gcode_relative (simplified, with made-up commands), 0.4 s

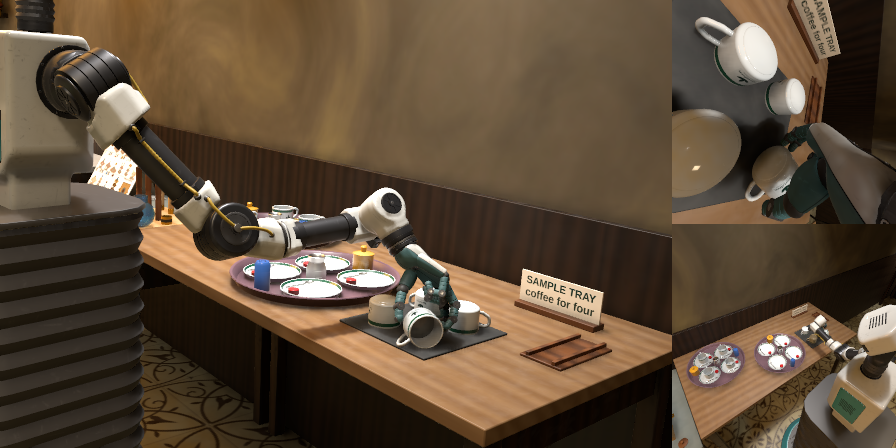R 488 -546 850, -43 -34 -84, 81 -56 -19, 79, tips 15 0 124, 24 94 126, 6 93 125, -10 40 66, -21 39 60. Base. Camera -568 -1356 1320, 69 69 -22, 71 -70 5

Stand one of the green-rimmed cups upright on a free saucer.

G91 G1 X-1.8 Y-2.9 Z3.3 A12.9 B-8.5 C-3.8 S78.4
